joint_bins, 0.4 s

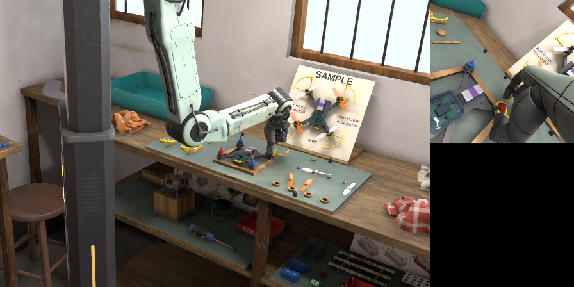R joints -22 6 92 26 -68 -44, 517 288 47, 3 3 -100, 46 89 4, 21, tips 23 28 129, 23 83 130, 8 54 77, -14 52 68. Torso joints 766. Base. Camera -202 -1378 838, 27 88 -40, 96 -27 6

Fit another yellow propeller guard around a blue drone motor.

87 101 170 83 136 208 55 128 129 128 128 128 128 128 128 135 128 127 135 128 128 128 128
